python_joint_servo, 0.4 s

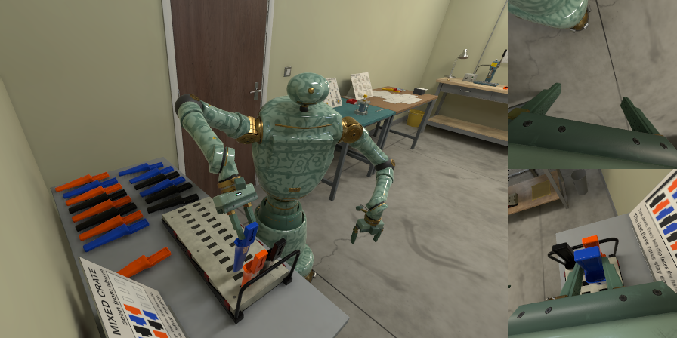R joints -28 130 33 95 -68 42 -18, 633 -306 1018, 53 31 -79, 50 -87 0, 35. L joints 9 55 -32 116 70 -94 68, 339 326 627, 0 0 -100, 0 100 0, 110. Torso joints 228. Base. Camera 1149 -399 1515, -85 16 -49, 16 99 6
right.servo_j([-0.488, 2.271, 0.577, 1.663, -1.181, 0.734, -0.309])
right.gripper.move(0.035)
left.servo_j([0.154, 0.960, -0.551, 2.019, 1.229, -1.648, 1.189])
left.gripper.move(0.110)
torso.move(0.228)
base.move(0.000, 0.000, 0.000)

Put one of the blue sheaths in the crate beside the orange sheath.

right.servo_j([-0.571, 2.290, 0.592, 1.635, -1.164, 0.684, -0.321])
right.gripper.move(0.030)
